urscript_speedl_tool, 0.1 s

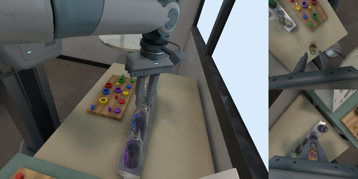R 60 313 364, 0 100 0, -92 0 -40, 25. L 158 325 955, 0 100 1, -73 0 68, 50. Base. Camera 559, 6 59 81, 100 -9 0

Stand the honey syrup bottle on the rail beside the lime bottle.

speedl(in_tool([0.000, 0.000, 0.000, 0.00, 0.00, 0.00]), a=5) # right
rq_move(225) # right
speedl(in_tool([0.000, 0.000, 0.000, 0.00, 0.00, 0.00]), a=5) # left
rq_move(156) # left
set_base([0.000, 0.000, 0.00])
